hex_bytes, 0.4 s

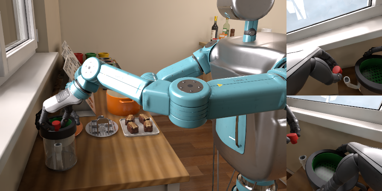R -301 403 901, 13 84 -52, -96 -2 -27, 96, tips 20 -22 118, 23 113 119, 4 112 122. L -261 339 770, -20 91 35, 87 0 48, 19, tips 16 -29 124, 21 -65 125, 4 -62 125. Base. Camera 1269, 0 30 95, 100 -2 0

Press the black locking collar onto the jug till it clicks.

80080080080080080000080080080080080080080080080080182A9EE89D765688F3C800800800800800800800800800800800800
